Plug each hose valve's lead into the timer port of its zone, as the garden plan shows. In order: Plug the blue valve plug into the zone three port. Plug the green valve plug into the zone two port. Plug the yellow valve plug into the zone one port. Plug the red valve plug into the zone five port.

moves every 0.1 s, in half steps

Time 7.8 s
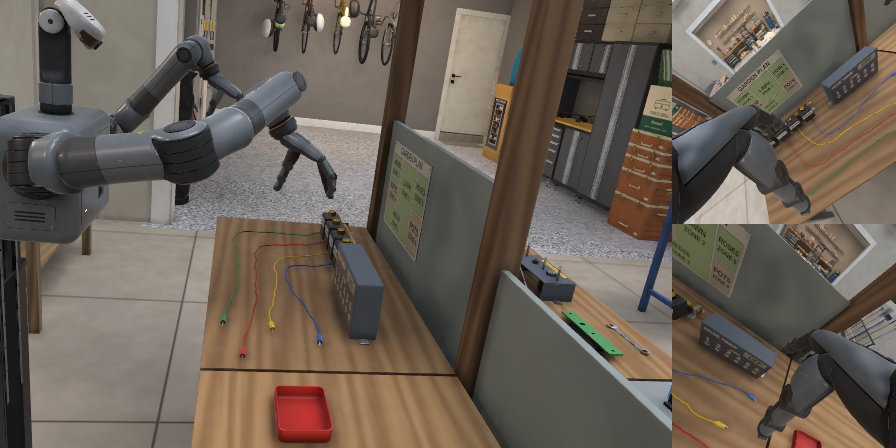C517 R489582576499600499599501511096t517487622i529606624m506607625r482607621e442549488 L424566687500600500401500489096t517513622i529394623m506393625r482393621e341585682

hold
Lm500502500
Lm500519499r501511502
Lm500544486r504542495
Li500501500m500556464r505563468
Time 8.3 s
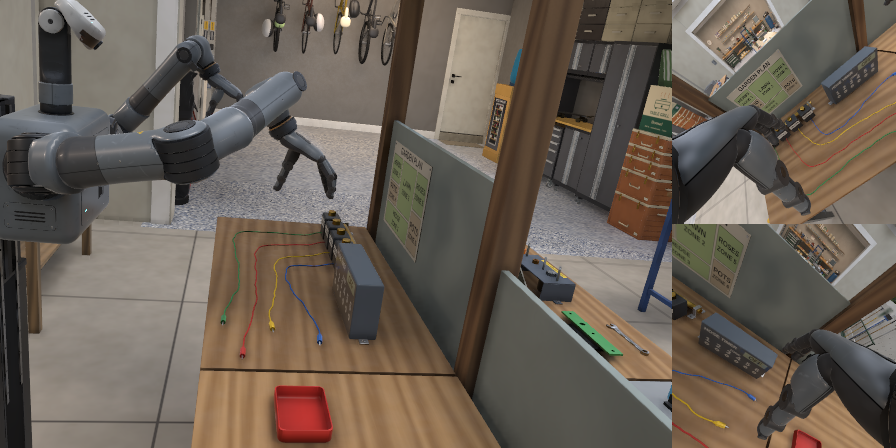C517 R489582576499600499599501511096t517487622i529606624m506607625r482607621e442549488 L424566687500600500401500489087t517513622i529394623m506425618r484420621e341585682

Lm500543457r504553450
Lm500520468r501526455
hold
Lm500502493r500501493
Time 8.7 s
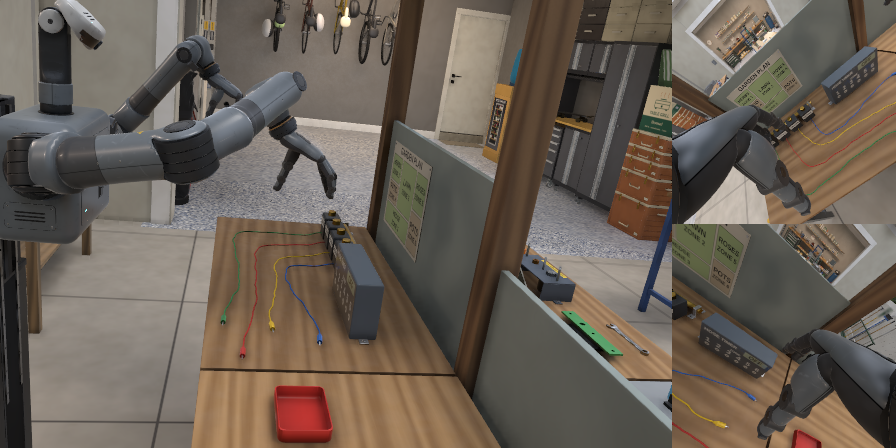C517 R489582576499600499599501511096t517487622i529606624m506607625r482607621e442549488 L424566687500600500401500489071t517513622i529395624m506456579r487461571e341585682

Lm500500495r500500495
R500496500 L500496500r500499496
R500486500e500486500 L500486500e500486500
R500472500e500472500 L499472499e500472500
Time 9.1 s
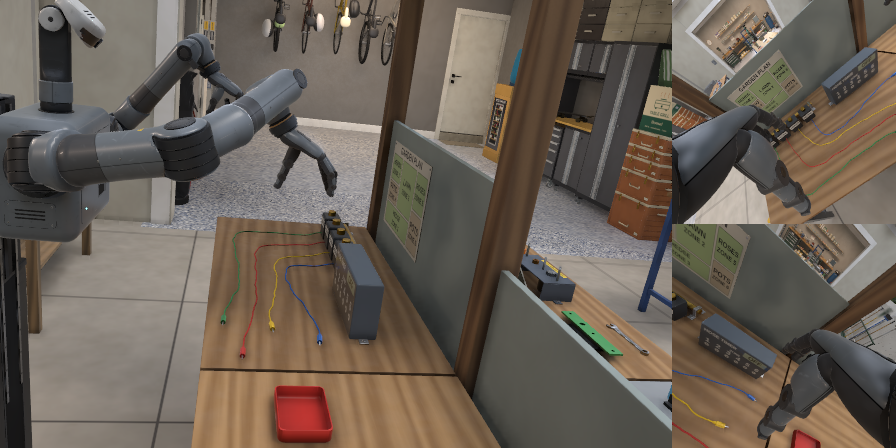C517 R489579577499600499599501511096t517487622i529606624m506607625r482607621e442548489 L424564687500600500401500489071t517513622i529395624m506456575r487460567e341584683

R499462499e500462500 L499462499e500462500
R499452499e500458500 L499452499e501456501
R499448499e499454501 L500448500e504452502
R500458500e500458500 L500458500e501458501
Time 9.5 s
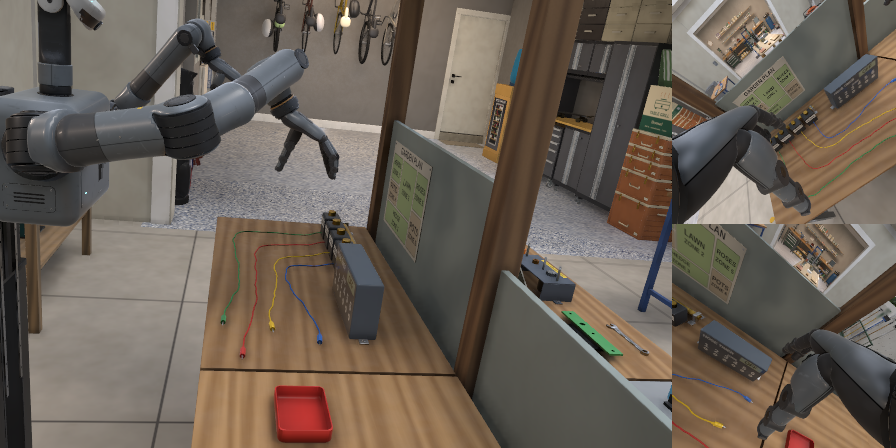C517 R489569576499600499599501511096t517487622i529606624m506607625r482607621e442539489 L424554687500600500401500489071t517513622i529395624m506456575r487460567e341574683

R501460499e500460500 L500460500e500460500
R500458500e500460500 L500458500e500458500
R500460500e500460500 L500460500e500460500
R500462500e500462500 L499462499e500462500
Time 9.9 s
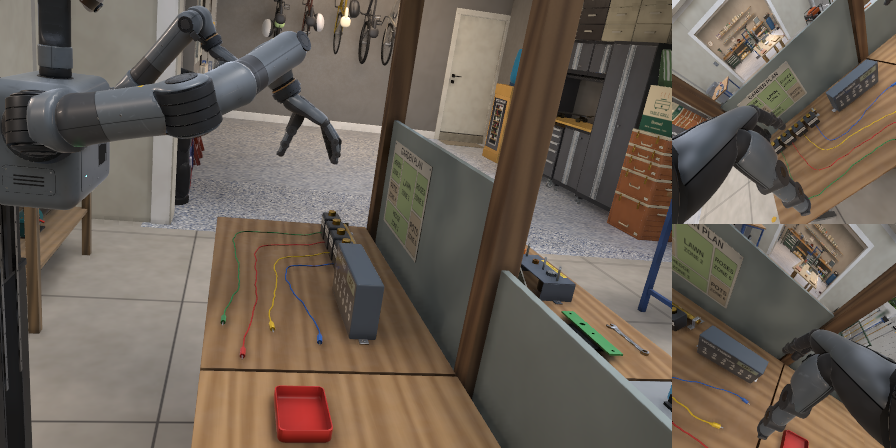C517 R489561576499600499599501511096t517487622i529606624m506607625r482607621e442530489 L424545687500600500401500489071t517513622i529395624m506456575r487460567e341566683

R500464500e500464500 L499464499e499464499
R500462500e500462500 L500462500e500462500
R500462500e500462500 L500462500e500462500
R500462500e500462500 L500462500e500462500
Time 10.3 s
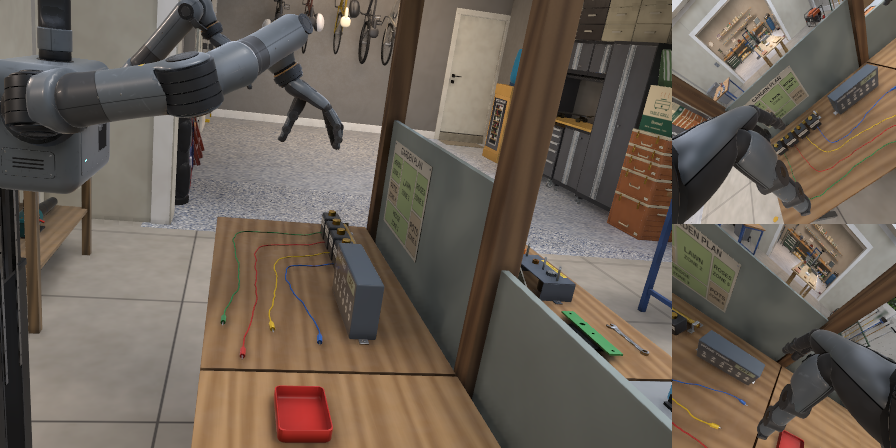C517 R489552577499600499599501511096t517487622i529606624m506607625r482607621e442522489 L424537687500600500401500489071t517513622i529395624m506456575r487460567e341557683

R499462499e500462500 L500462500e500462500
R499464499e500462500 L500462500e500464500
R500470500e501466499 L499468499e499468499
R500480500e501472499 L499480499e494476497
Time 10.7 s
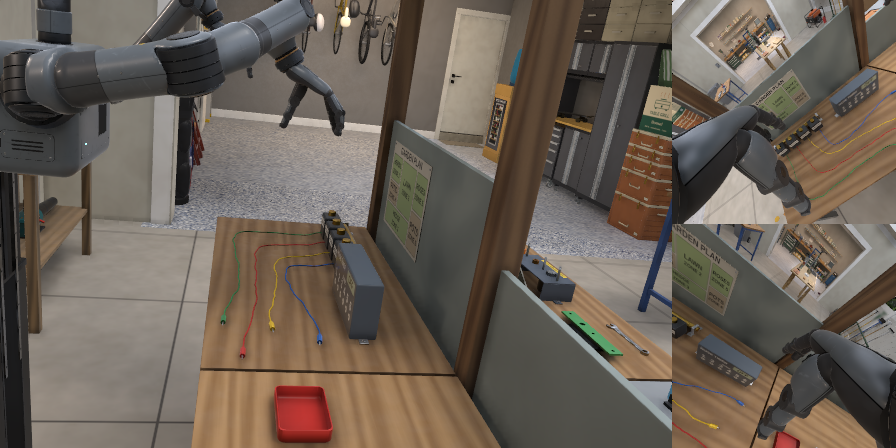C517 R489545577499600499599501511096t517487622i529606624m506607625r482607621e442514489 L424529687500600500401500489071t517513622i529395624m506456575r487460567e341549683

R500492500
hold
L501498501
hold
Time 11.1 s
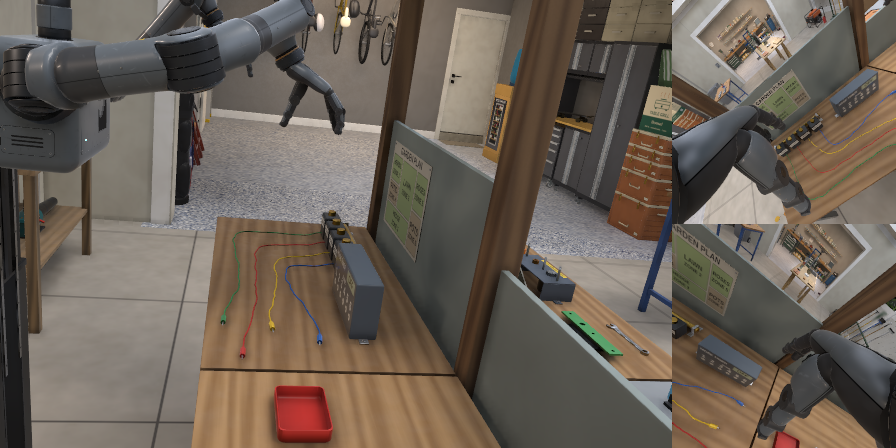C517 R489545577499600499599501511096t517487622i529606623m506607625r482607621e442512488 L424529687500600500401500489071t517513622i529395624m506456575r487460567e341548682

hold
B502500498
B510500489
L501500499 B524499474
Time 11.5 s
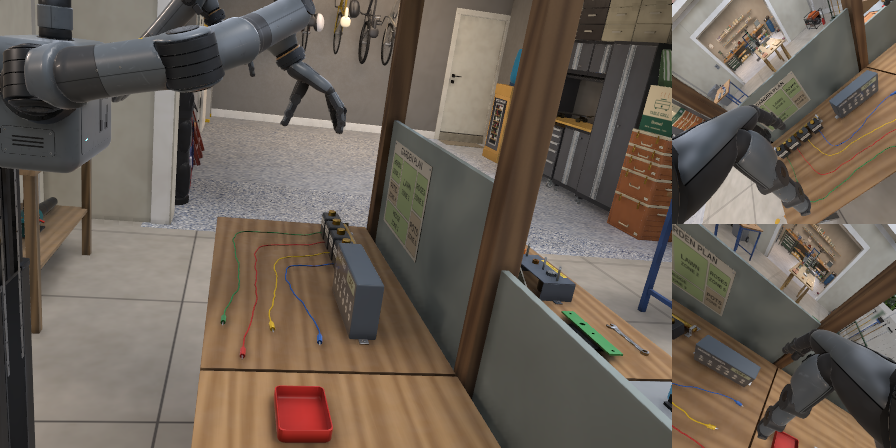C517 R490544574500600499600500509096t517487622i529606624m506607625r482607621e443512488 L427528686501600500400501491071t517513622i529395624m506456575r487460567e344548683

R510504496 L511502498 B538499459
L524504494 B544498453
B540498457
B529499469
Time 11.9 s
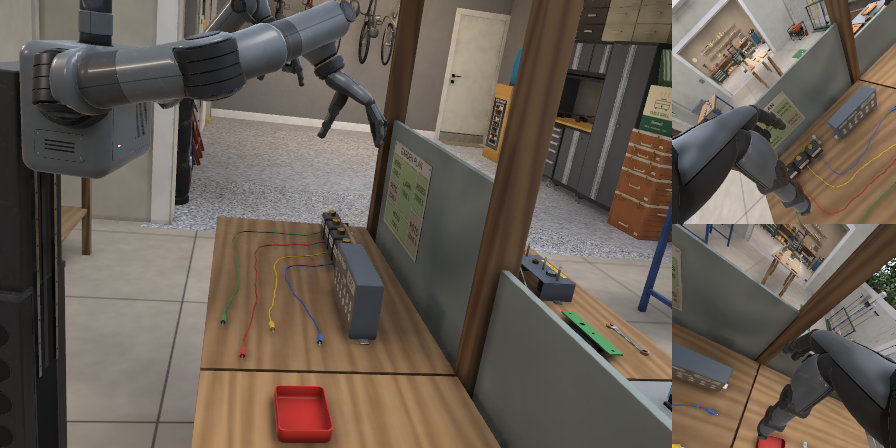C517 R514546554498600499600502495096t517487622i529606623m506607625r482607621e450512476 L467530674499600500400499505071t517513622i529395624m506456575r487460567e377548683

B514500488
R464484508 L461492508
L450494513
hold
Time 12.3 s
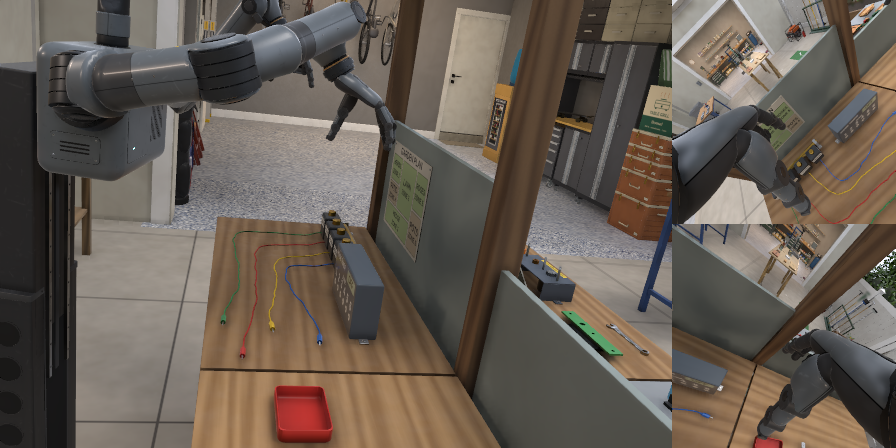C517 R514545554499600499600501495096t517487622i529606623m506607625r482607621e451511473 L468529674500600500400500505071t517513622i529395623m506456575r487460567e383550682

hold
hold
hold
hold
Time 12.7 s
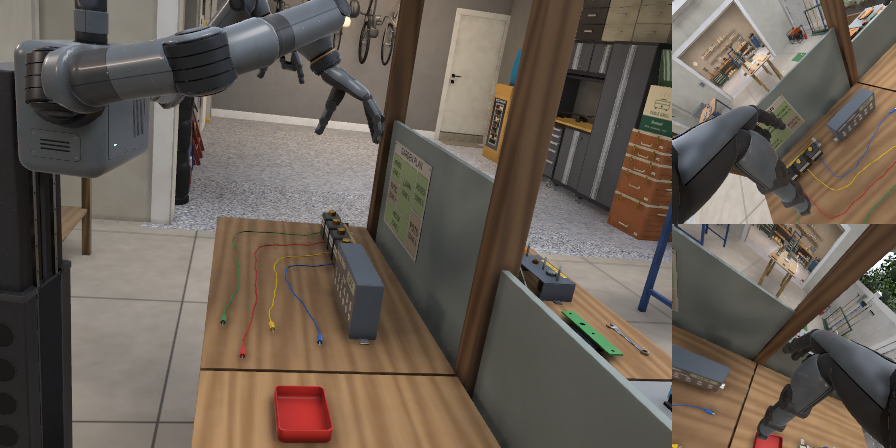C517 R511544554500600500600500495096t517487622i529606623m506607625r482607621e452512475 L465528673501600500400501505071t517513622i529395623m506456575r487460567e383548682

hold
hold
R477490505 L485502498t500499501i500501501
L498514489500498497500t500497501i499505502
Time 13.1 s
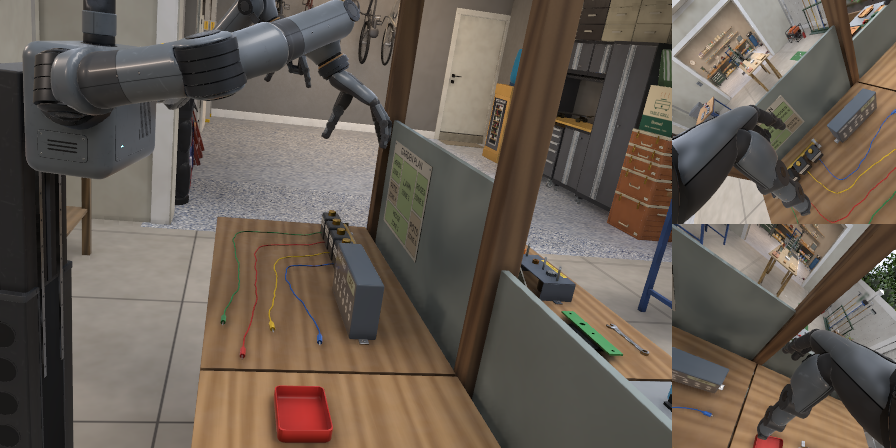C517 R512545554499600499600501495096t517487622i529606623m506607625r482607621e452512474 L467530673500600500400500505070t517512622i529395624m506456575r487460567e384548682

L531534475500496500500t500496501
R512504495 L561554463499494501500t500496501i499506501
R516506497 L574568457500492500500t500497501i500505500
L570572455500492500500t500493501i500505500
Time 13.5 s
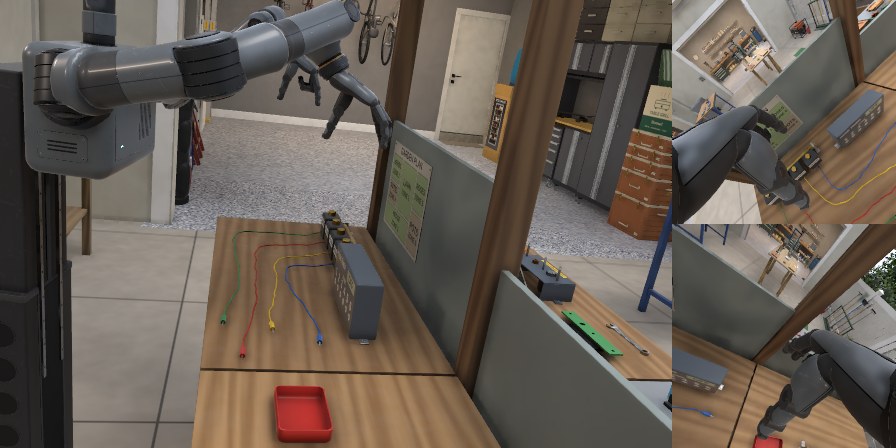C517 R514545553499600500600501495096t517487622i529606623m506607625r482607621e452512474 L480542665499600499400499500062t517508623i528403625m506456575r487460567e384548682

L562568455500492500500
L559566455500492497500t500492500i500506500
L562566455500492497500t500492497i499509495
L566570454499492499500t500490492i499510492e530454503
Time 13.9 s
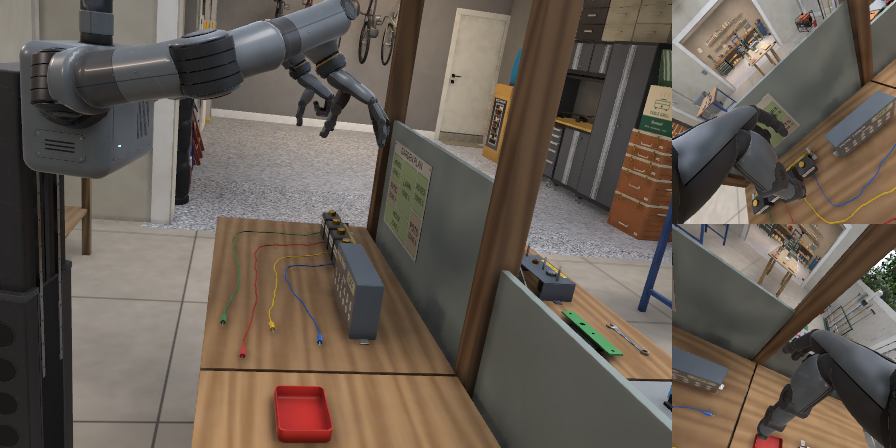C517 R512545554500600499600500495096t517487622i529606623m506607625r482607621e452512474 L492557655499600499400499494046t517497623i527413623m506456575r487460567e388542683

L572572451499492499500t500490489i500507491
L570570450500492497500t500489498i500507499m500500499r500500499
L557562456499492496500t500501501i500500498m500501500r500501500e551448491
L546556464497490497500t500498494i500503493r500500501e551510494
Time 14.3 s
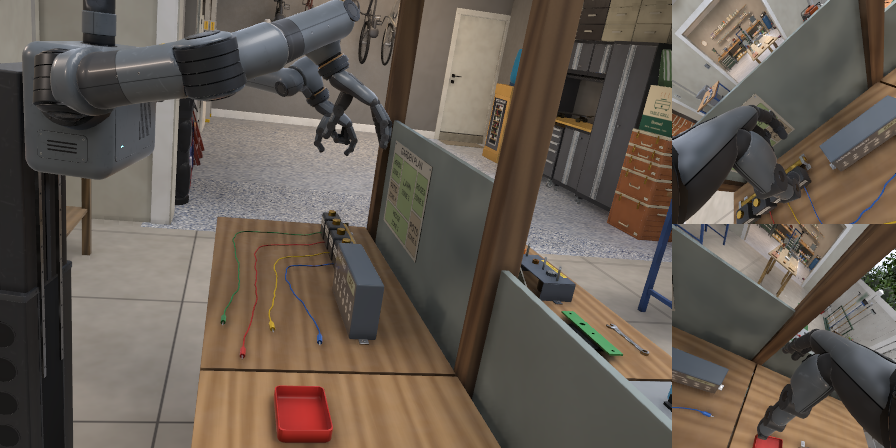C517 R513545554499600499600501495096t517487622i529606623m506607625r482607621e452512474 L506572646499600499401499488035t517489618i527419618m506456575r487460566e397528682

L542558460497490497500t500495489i500507490r500500501e563564492
L544566447499492499500t500492490i500505493
L543574437499492499500t500492496i500503498m500499500
L535578431499490499500t500497499i500504500
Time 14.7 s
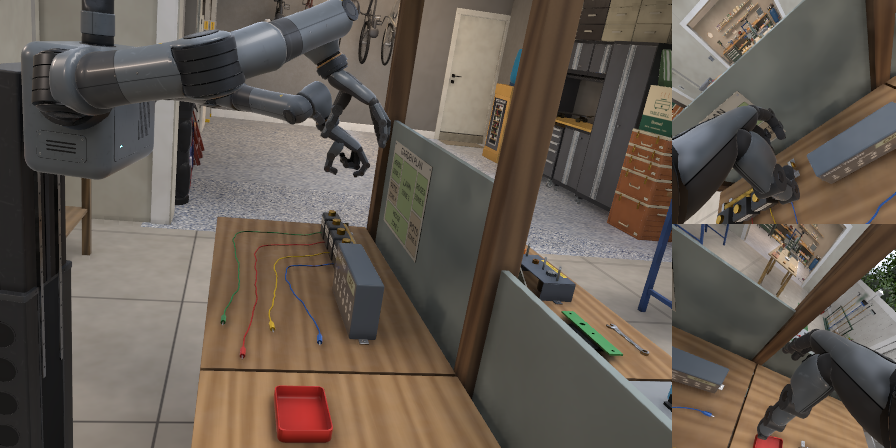C517 R513545554499600499600501495096t517487622i529606623m506607625r482607621e452513475 L515587634499600497402499481023t517480608i527425609m506456575r487460567e411544679

L525576426501488499500t500496500i500505500
L515572424501488499500i500505500
L505570422499490499500i500504500
L497570422499490499500t500498500i500503500
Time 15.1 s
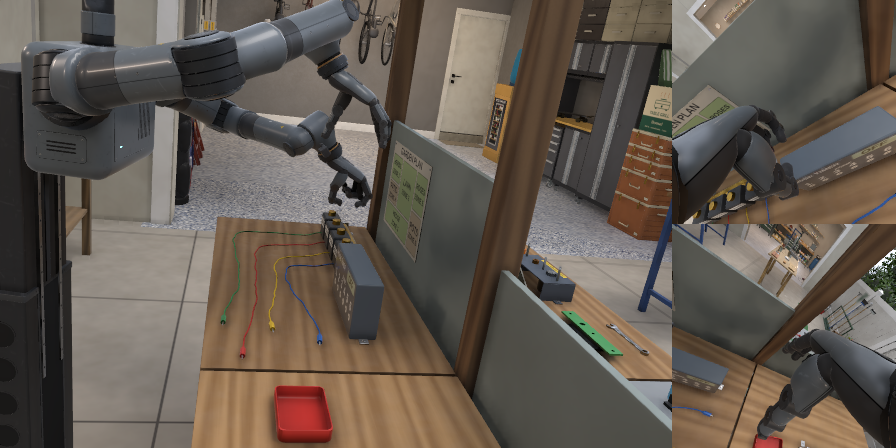C517 R513545554499600499600501495096t517487622i529606623m506607625r482607621e452513474 L518603617500600497404499473018t517477608i526430609m506456575r487460567e422560670

L491570422499488499500t500498500
L484568420500488500500t500497499i499506498m500500498r500500498
L481568420500490500500t500501500i500501500m500501500r500500499
L480568421499490499500t499500500i500499500e518544451
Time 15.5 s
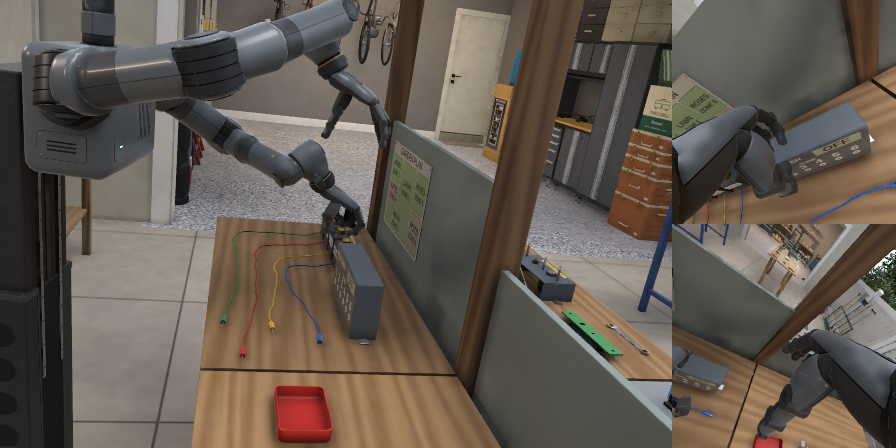C517 R513545554499600499600501495096t517487622i529606623m506607625r482607621e452513474 L515618599500600497406499465014t518476607i526434608m506456574r487460566e427572660

L478570422497490500500m500500501r500500501
L478572425499490501500t500499500
L479578430500490500500
L482580433500492500500
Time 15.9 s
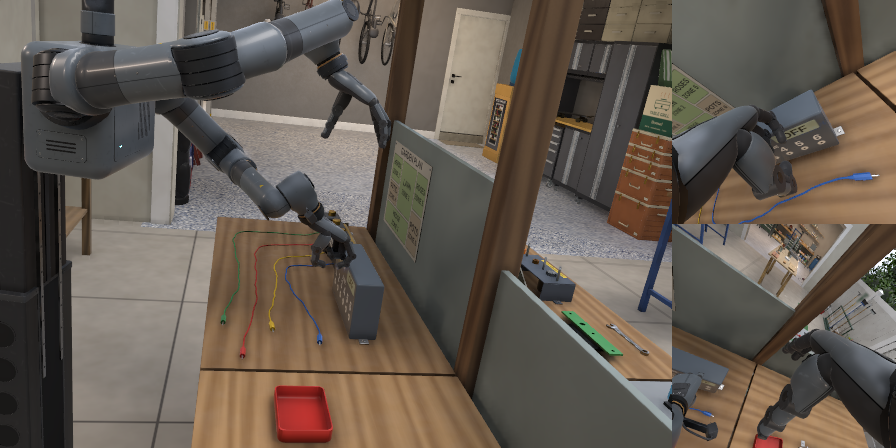C517 R513545554499600499600501495096t517487622i529606623m506607625r482607621e452512474 L510634583500600497409499458015t517475608i526432609m506456575r487460567e430582648

L485582438500494500500e504532445
L487582447499494499500e503528449
L488576457499494499500e499524455
L490568468
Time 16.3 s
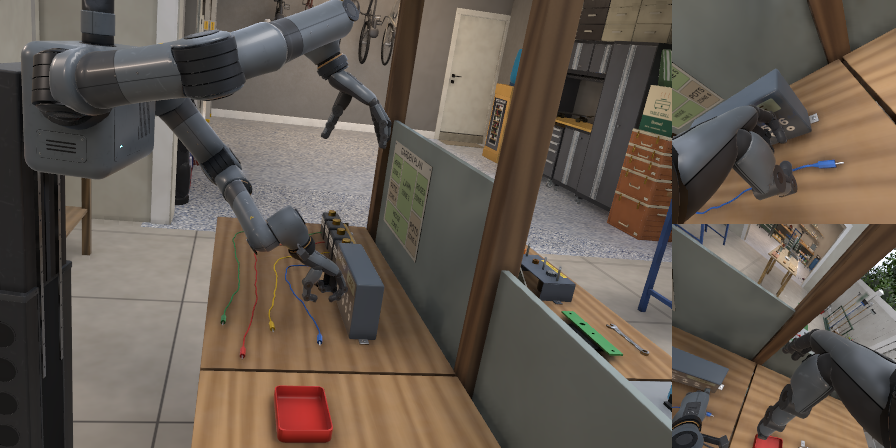C517 R513545554499600499600501495096t517487622i529606623m506607625r482607621e452512474 L508651572501600496411499454015t517475608i526432609m506456575r487460567e430588636

L493556477500498500500
L492548483
L496534487
L498522491497498500500
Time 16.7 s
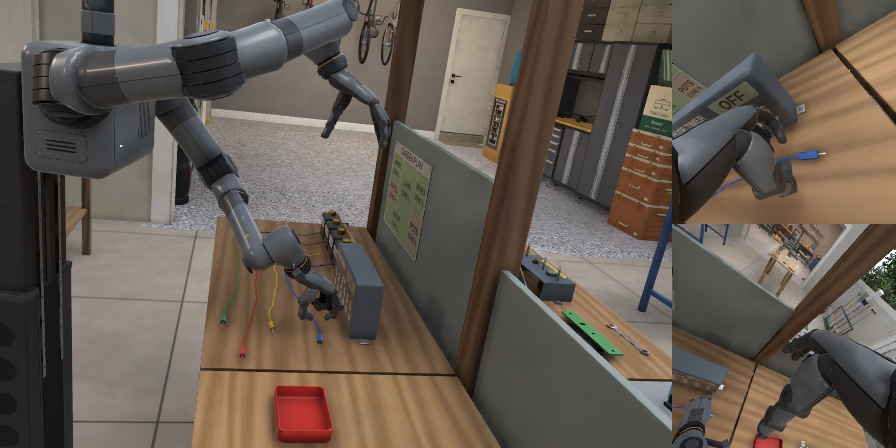C517 R513545554499600499600501495096t517487622i529606623m506607625r482607621e452512474 L507660568501600496412499453015t517475608i526432609m506456575r487460567e430591630

L497510494
L499504499500500500500
L500500500
hold
hold
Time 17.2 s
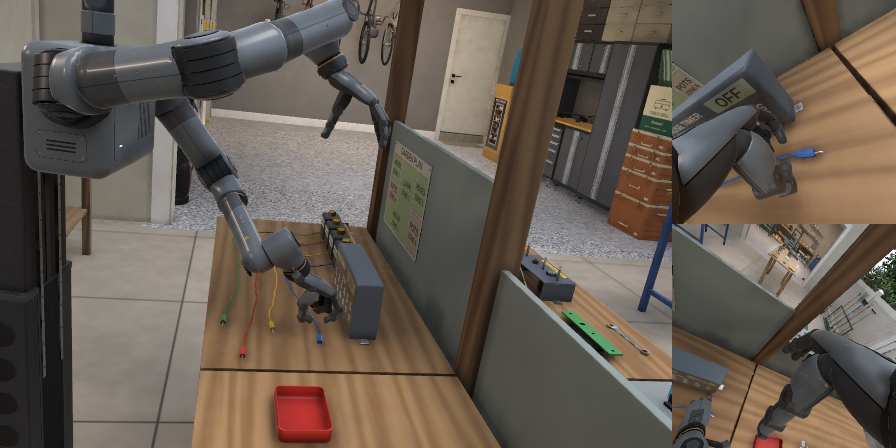C517 R513545554499600499600501495096t517487622i529606623m506607625r482607621e452512474 L507661568501600496412499453015t517475608i526432609m506456575r487460567e430592629

hold
L506510497500498500500
L512522495500494500500
L510528493500494500500
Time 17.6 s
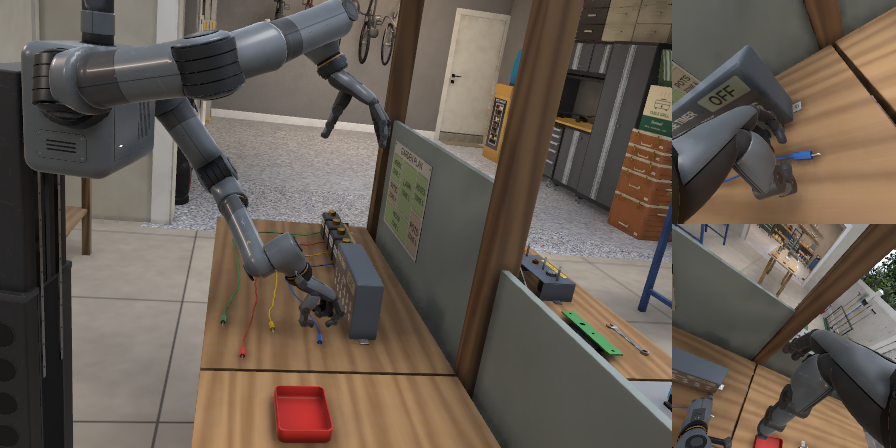C517 R513545554499600499600501495096t517487622i529606623m506607625r482607621e452512474 L508664567501600496413498451015t517475608i526432609m506456575r487460567e430592626

L507530496500496500500
L504526496500498500500
L501520499
L500512500
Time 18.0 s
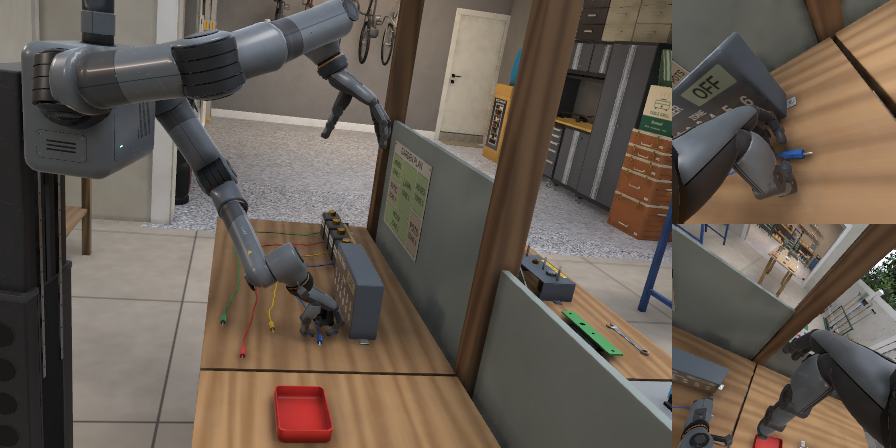C517 R513545554499600499600501495096t517487622i529606623m506607625r482607621e452512474 L509670567501600496414498450015t517475608i526432609m506456575r487460567e430593622

L499508501
hold
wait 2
L500500500
L500502500
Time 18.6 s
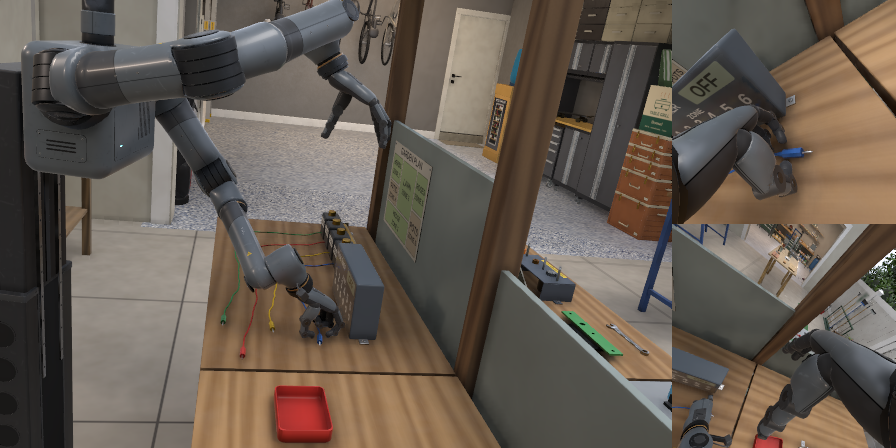C517 R513545554499600500600501495096t517487622i529606623m506607625r482607621e452512474 L509670567501600496414499450015t517475608i526432609m506456575r487460567e430593622

L500504500
L500504500
L500504500
L500504500
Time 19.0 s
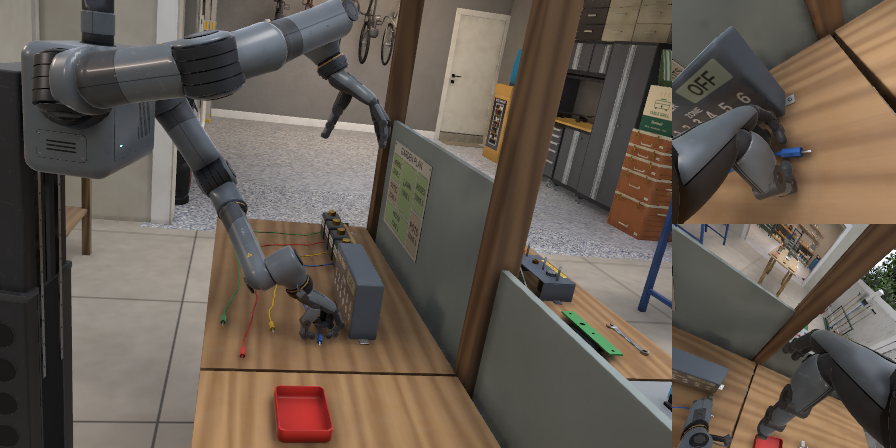C517 R513545554499600499600501495096t517487622i529606623m506607625r482607621e452512474 L509671567501600496414499449015t517475608i526432609m506456575r487460567e430593621

L499504499t500495500i500505500
hold
Li500505500
Li500505500
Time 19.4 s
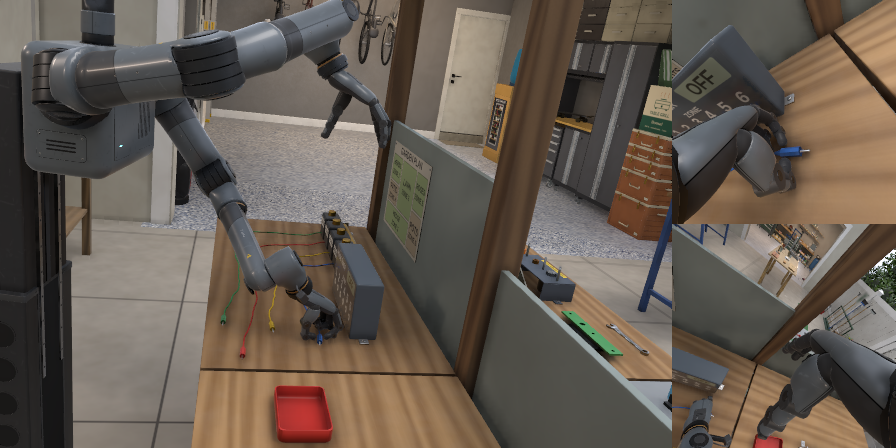C517 R513545554499600499600501495096t517487622i529606623m506607625r482607621e452512474 L509672567501600496414499449009t517471608i526436609m506456575r487460567e430593621

L500500500i500505500
Lt500499500i500505500
Lt500498500i500505500
Lt500497500i500505500
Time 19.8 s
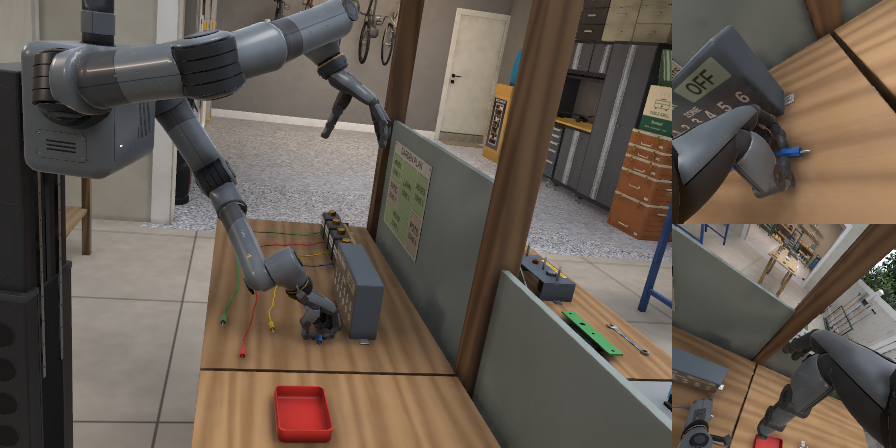C517 R513545554499600499600501495096t517487622i529606623m506607625r482607621e452512474 L509672567501600496414499449004t517469608i525442609m506456575r487460567e430593621

L500502500t500496500i500500501
L500504500t501496498i500504498m500500499r500500499
Lt501491495i499508494m500500497r500500497
Lt502487493i499513491
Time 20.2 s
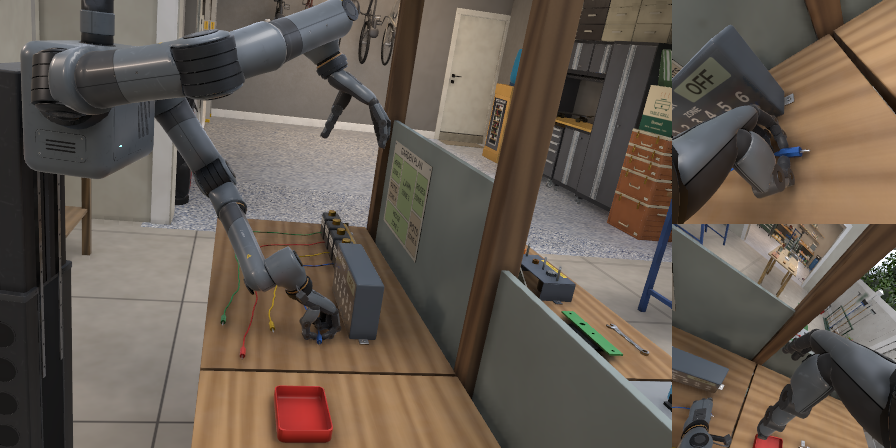C517 R513545554499600500600501495096t517487622i529606623m506607625r482607621e452512474 L509672567501600496414499450001t517467607i525444608m506456574r487460566e430593621

Lt502488494i499512493m500500497r500500497
Lt502487495i499512494m500500497r500500497
Lm500500497r500500497
Lm500500497r500500497
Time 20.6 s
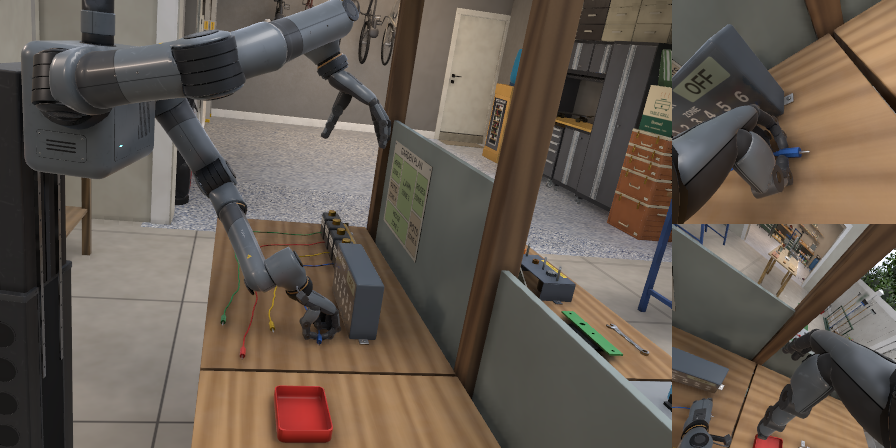C517 R513545554499600499600501495096t517487622i529606623m506607625r482607621e452512474 L509672567501600496414499449000t516466606i525445608m506456570r487460562e430593621

Li499512493m500500497r500500497
L500496503500498503500
L498488504500494503500m500500497r500499497
L497476508497486503500
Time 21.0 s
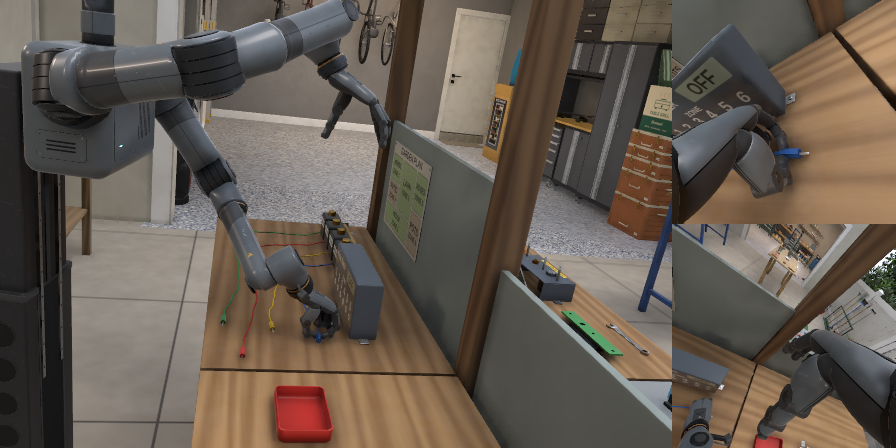C517 R513545554499600500600501495096t517487622i529606623m506607625r482607621e452512474 L509671567500600496414497448000t516466607i525445608m506456567r487460559e430593621

L492468515493478504500t504488494m500500497
L490470522493472507500m500499498r500499499
L489474526491468508500
L489478526491466508500
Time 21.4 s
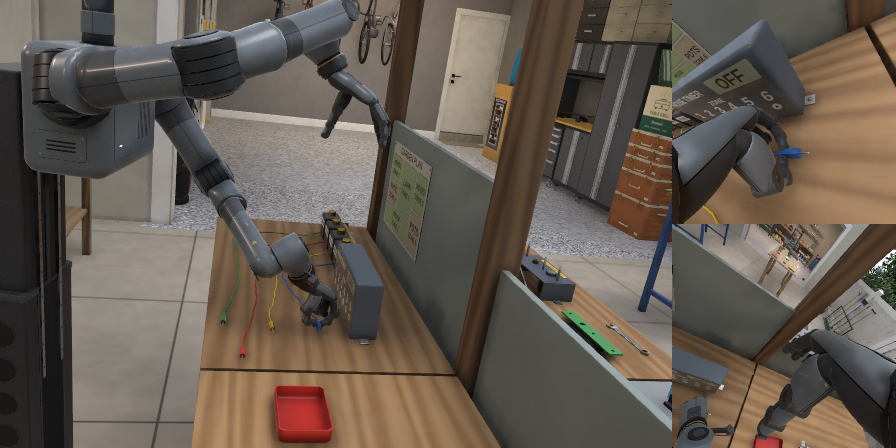C517 R513545554499600500600501495096t517487622i529606623m506607625r482607621e452512474 L507665571497599489427490432000t516466607i525445608m506455564r487458557e428594624

L489484526491466508500
L487488525491466508500
L486490526491466508500e493504507
L486490526491466508500
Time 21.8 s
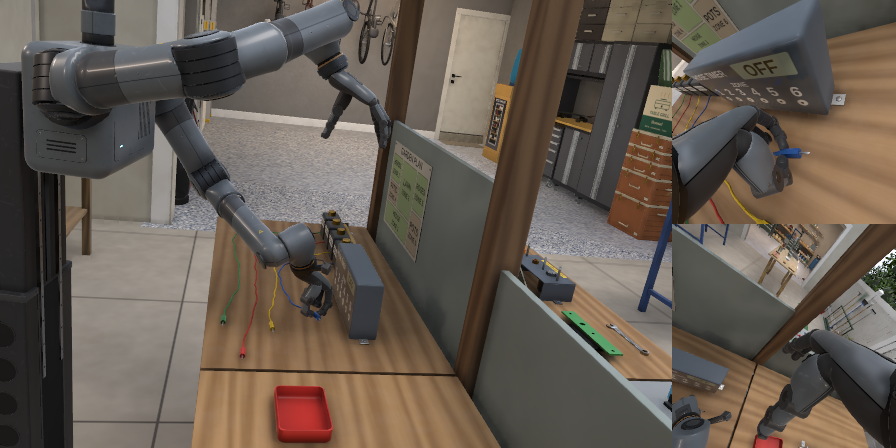C517 R513545554499600500600501495096t517487622i529606623m506607625r482607621e452512474 L504662577495598481448481417000t516466607i525445608m506455564r487458557e426595625

L487492528491466508500
L486494526491466508500
L484494528491466508500
L484496528490466509500
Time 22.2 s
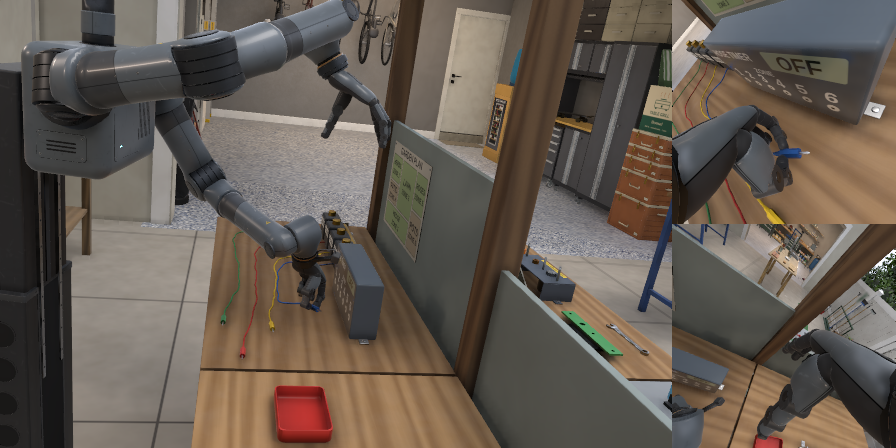C517 R513545554499600500600501495096t517487622i529606623m506607625r482607621e452512474 L501660582495596472472472408000t516466607i525445608m506455564r487458557e423597625

L486496529491468508500
L486496529491468508500
L484498528491466508500
L484500528491466508500e490504504
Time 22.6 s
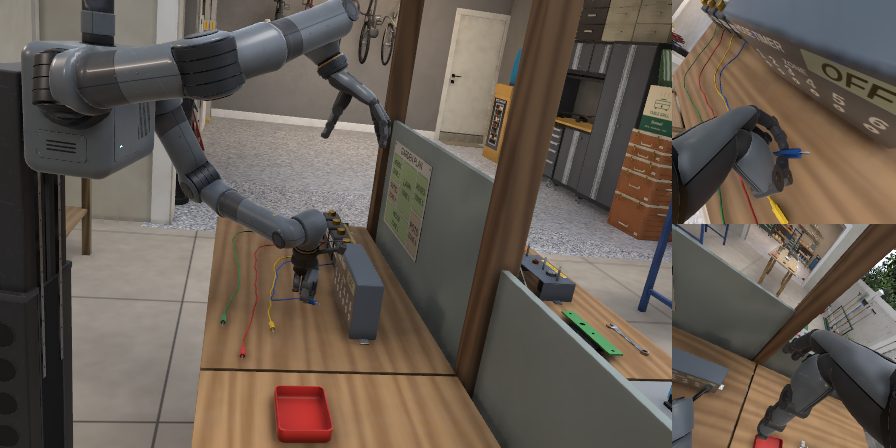C517 R513545554499600500600501495096t517487622i529606623m506607625r482607621e452512474 L499659587497593465494465407000t516466607i525445608m506455564r487458557e419599626

L483500529491466508500
L484500530491466508500
L483502529490466509500
L483504529490468509500t505487494r500499499
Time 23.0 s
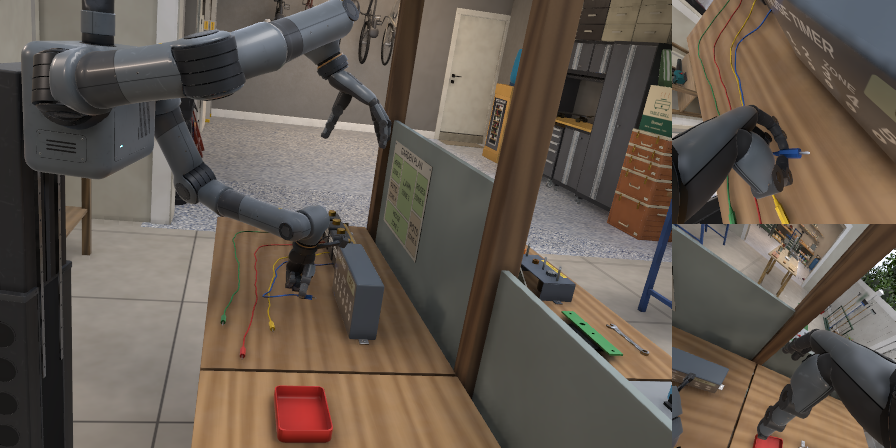C517 R513545554499600500600501495096t517487622i529606623m506607625r482607621e452512474 L495659594502590457524457413000t516466607i525445608m506455564r487458557e416600626

L484504530492468510500
L484504530492466510500
L483506529491466508500
L482508527493470507500
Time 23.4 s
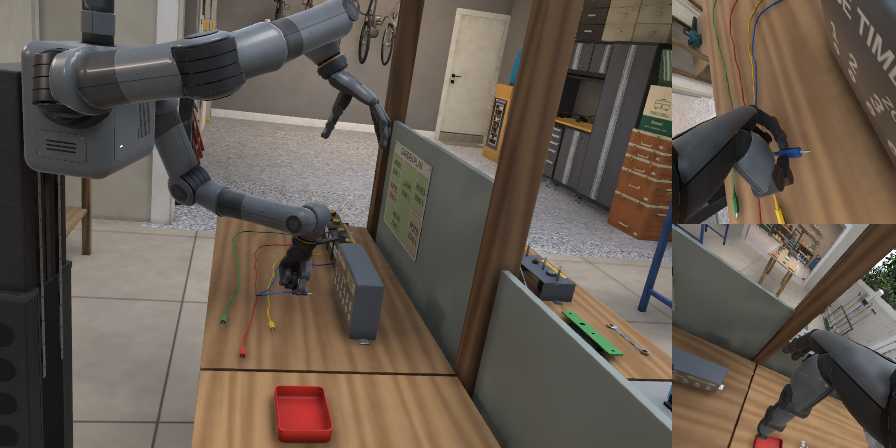C517 R513545554499600500600501495096t517487622i529606623m506607625r482607621e452512474 L492660601508587452548454425000t517466607i525445608m506455564r486457556e412602626

L485510525494476505500
L489508521496484504500
L494506514497490503500
L495504507499494501500
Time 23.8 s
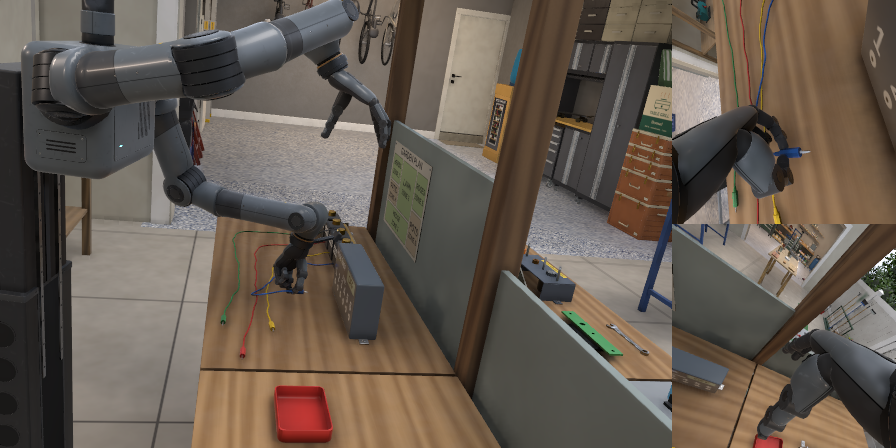C517 R513545554499600499600501495096t517487622i529606623m506607625r482607621e452512474 L490662605512586450559453434000t517466607i525445608m506455564r486457556e409602626

hold
hold
hold
hold
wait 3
